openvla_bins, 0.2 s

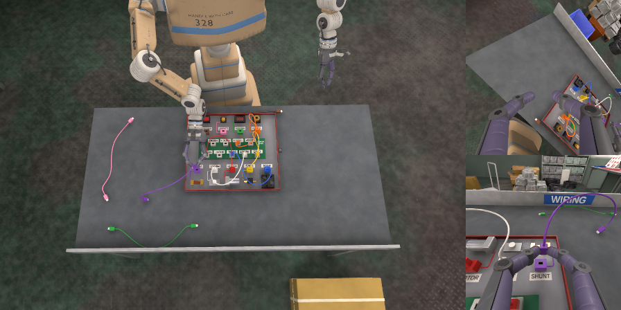R -159 36 1422, -3 99 16, -100 -3 2, 8, tips 0 -12 146, 0 13 146. L 358 -274 1323, 9 82 56, -63 48 -60, 27, tips 0 22 146, 0 -22 147. Base. Camera 1437, 0 -34 -94

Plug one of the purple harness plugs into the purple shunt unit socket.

130 127 129 127 128 127 0 128 128 128 128 128 128 128 128 128 128 128 128 55 128 128 128 128 128 128 128 128 128
